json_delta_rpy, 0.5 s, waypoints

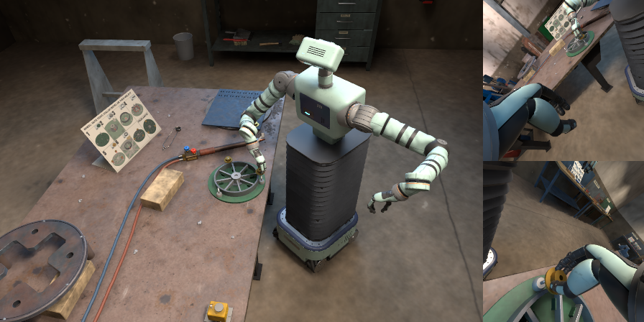R 386 -76 101, 0 0 -100, 25 97 0, 18, tips 13 23 104, 21 52 105, 5 56 105. L 299 519 242, 0 0 -100, -64 77 0, 19, tips 13 -24 104, 18 -56 106, 3 -55 105. Base. Camera 1231 957 1361, -43 -61 -67, -78 63 -7

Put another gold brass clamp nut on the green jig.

{"right": {"position": {"x": 0.3, "y": 5.0, "z": -7.4}, "rotation": {"roll": 0.2, "pitch": -0.1, "yaw": 0.2}, "grip": 0.05, "thumb": {"thumb_x": 1.6, "thumb_y": 21.8, "thumb_z": -7.9}, "index": {"index_x": -1.8, "index_y": -8.7, "index_z": -2.9}, "middle": {"middle_x": -0.2, "middle_y": -12.5, "middle_z": -5.5}}, "left": {"position": {"x": 0.1, "y": 0.1, "z": -0.1}, "grip": 0.24, "thumb": {"thumb_x": 0.1, "thumb_y": 0.6, "thumb_z": 0.0}, "index": {"index_x": 0.0, "index_y": -0.1, "index_z": 0.0}, "middle": {"middle_x": 0.5, "middle_y": -0.2, "middle_z": 0.0}}, "base": {"forward": 0.1, "left": 0.0, "turn_left": 0.0}}
